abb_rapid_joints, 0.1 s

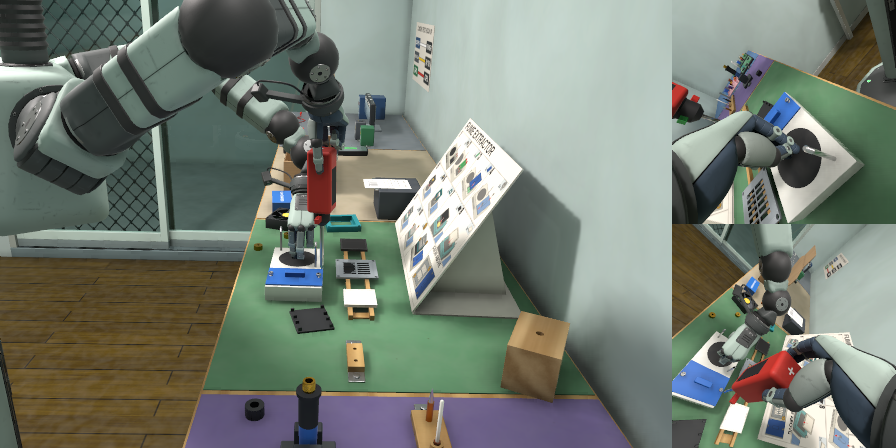R joints 145 54 55 120 49 -17 -60, 454 -175 246, 0 0 -100, 73 68 0, 35, tips 10 14 104, 19 62 105, 4 62 105, -8 36 46. L joints 107 -4 39 72 0 -48 -103, 459 -80 41, 0 0 -100, 53 85 0, 0, tips 13 -43 102, 19 -38 104, 5 -41 104, -9 -36 47. Torso joints 714. Base. Camera -9 -966 495, 49 79 -36, 85 -52 3
T_ROB_R: MoveAbsJ [144.6,53.9,54.6,119.8,48.5,-16.5,-59.8], vmax, fine, tool0;
T_ROB_R: g_MoveTo 35.3;
T_ROB_R: Set_thumb [10.0,14.3,104.4];
T_ROB_R: Set_index [18.5,62.1,105.2];
T_ROB_R: Set_middle [3.7,62.3,105.4];
T_ROB_R: Set_ring [-8.4,35.9,46.5];
T_ROB_L: MoveAbsJ [106.8,-3.6,39.3,72.2,0.2,-47.6,-102.8], vmax, fine, tool0;
T_ROB_L: g_MoveTo 0.0;
T_ROB_L: Set_thumb [12.7,-43.0,102.3];
T_ROB_L: Set_index [19.3,-38.2,103.9];
T_ROB_L: Set_middle [5.2,-41.4,104.0];
T_ROB_L: Set_ring [-8.7,-35.8,47.4];
Set_torso [713.6];
Set_base [0.0,0.0,0.0];

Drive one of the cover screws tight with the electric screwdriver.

T_ROB_R: MoveAbsJ [144.3,53.6,54.7,119.3,48.0,-17.2,-60.3], vmax, fine, tool0;
T_ROB_R: g_MoveTo 20.8;
T_ROB_R: Set_thumb [15.1,57.3,85.6];
T_ROB_R: Set_index [17.1,38.2,97.3];
T_ROB_R: Set_middle [4.1,39.6,96.1];
T_ROB_R: Set_ring [-8.4,36.0,46.4];
T_ROB_L: MoveAbsJ [105.7,-4.0,38.7,71.3,0.4,-47.4,-103.1], vmax, fine, tool0;
T_ROB_L: Set_thumb [14.2,-58.5,92.8];
T_ROB_L: Set_index [17.3,-31.3,100.9];
T_ROB_L: Set_middle [3.3,-34.0,99.5];
T_ROB_L: Set_ring [-8.7,-36.8,45.5];
